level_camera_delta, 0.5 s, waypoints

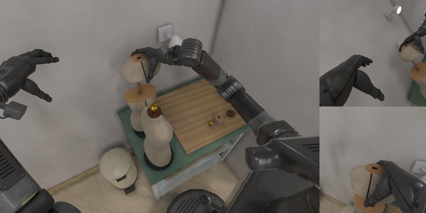R -92 442 523, -62 77 -10, -47 -27 84, 96, tips 8 -9 123, 20 119 116, 2 105 124, -16 102 120, -29 116 94. L -327 324 354, 9 82 57, -13 57 -81, 96, tips 15 12 123, 21 -106 124, 4 -106 125, -13 -107 122, -28 -104 102. Base. Camera 1640, -3 80 60, 100 3 0

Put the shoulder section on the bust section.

R479503505500500501495t497526503i501500500m501488501r501486502l501500500 L500500500500500500500i500500500m500500500 B500500500
